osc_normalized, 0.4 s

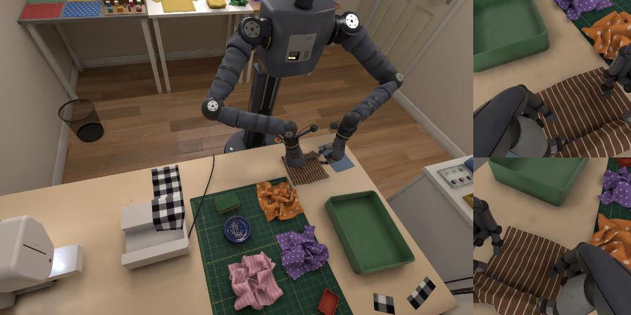R 459 -53 804, -30 40 -87, 95 -1 -33, 17, tips 15 24 124, 15 69 125, 6 43 74, -10 41 66, -21 39 59. L 465 60 805, -32 -37 -87, -94 4 33, 10, tips 15 -30 124, 15 -65 125, 7 -44 74, -10 -40 66, -21 -39 59. Base. Camera 954 -574 1677, -54 23 -81, 28 96 8

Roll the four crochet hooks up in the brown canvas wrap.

[0.088, 0.010, -0.001, 0.001, -0.047, 0.000, 0.64, 0.000, 0.000, 0.000, 0.000, 0.000, 0.000, 0.000, 0.000, 0.000, 0.000, 0.000, 0.000, 0.000, 0.000, 0.000, 0.130, 0.021, -0.004, 0.000, -0.031, -0.001, 0.85, -0.002, 0.006, 0.004, -0.002, -0.002, 0.002, 0.000, 0.000, 0.000, 0.000, 0.000, 0.000, 0.000, 0.000, 0.000, 0.000, 0.000, 0.000]
